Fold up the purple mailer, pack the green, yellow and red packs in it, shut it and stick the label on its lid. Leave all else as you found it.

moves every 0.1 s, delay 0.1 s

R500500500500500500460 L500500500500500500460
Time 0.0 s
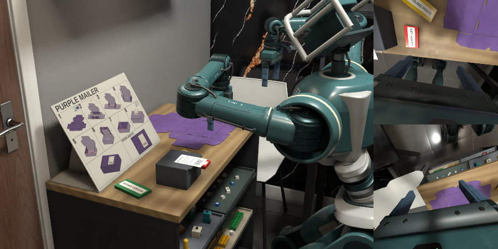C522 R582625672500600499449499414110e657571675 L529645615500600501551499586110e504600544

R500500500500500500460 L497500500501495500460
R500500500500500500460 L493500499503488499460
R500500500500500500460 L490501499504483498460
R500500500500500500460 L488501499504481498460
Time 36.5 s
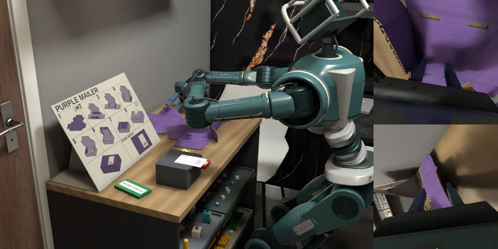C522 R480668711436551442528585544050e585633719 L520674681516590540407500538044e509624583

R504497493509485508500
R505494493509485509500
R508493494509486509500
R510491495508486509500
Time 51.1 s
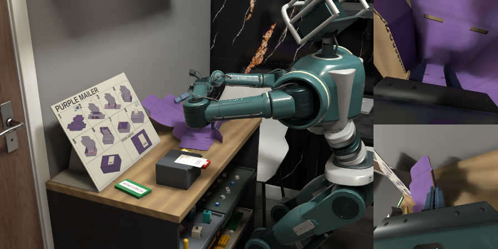C522 R488656707414533460485558580002e609642735 L520673679510590542403500525043e509622580

R517488492502498516500
R516490492502498514500
R510495494501498508500
R503499496499498501500
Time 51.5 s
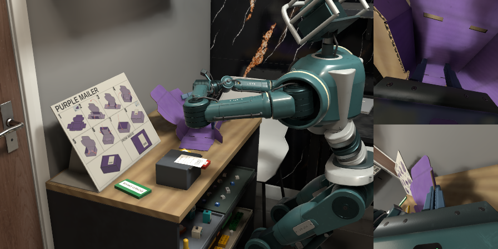C522 R494651706409513461472548583002e619650734 L520673679510590542403500525043e509622580

R495504498497498493500
R488508500496498488528
R486511502496499486500
R486511503495499486500
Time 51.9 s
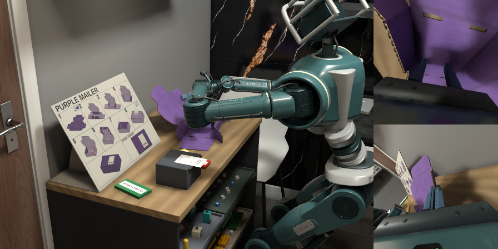C522 R493652706410517460473551582003e616649734 L520673679510590542403500524043e509622580

R487510505494498486500
R489510508493498487529
R497504519493497490500
R504498530492497491500
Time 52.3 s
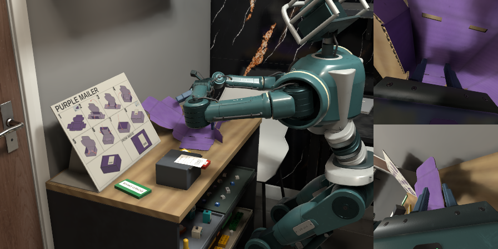C522 R487657707416530456482562576039e608644733 L520674679510590542403500524044e509623580

R505500527492497489500
R501507517493498485500
R497513509494498483500
R495515505495498483500
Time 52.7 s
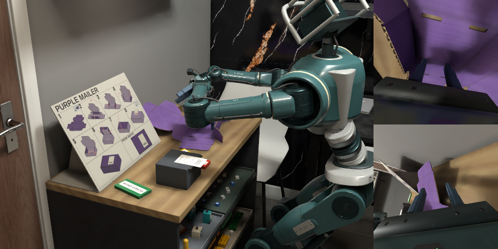C522 R489658717424538448490573568050e604640733 L520674679510590542403500524044e509623580

R495515503495498482500
R495513502496499483500
R497508501498500490500
hold
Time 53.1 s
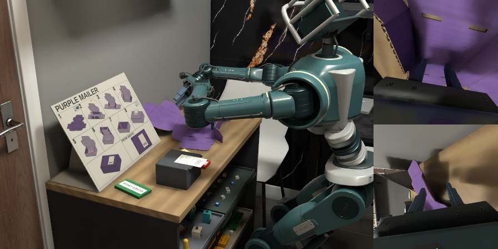C522 R487664718437551442508579561050e592633727 L520674679510590542403500524044e509623580

hold
hold
R498501488499497501520
R495502476498495502500
